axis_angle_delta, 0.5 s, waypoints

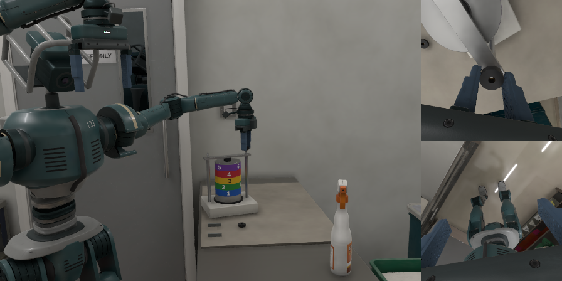R 408 -84 572, 0 0 -100, 0 -100 0, 110. L 208 725 274, 0 0 -100, -18 98 0, 28. Base. Camera 1139 -602 601, -63 75 -18, 77 64 -3

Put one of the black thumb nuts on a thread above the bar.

right position: 0.0 0.0 0.0
left position: 0.0 0.0 -1.3; gripper: 2.2
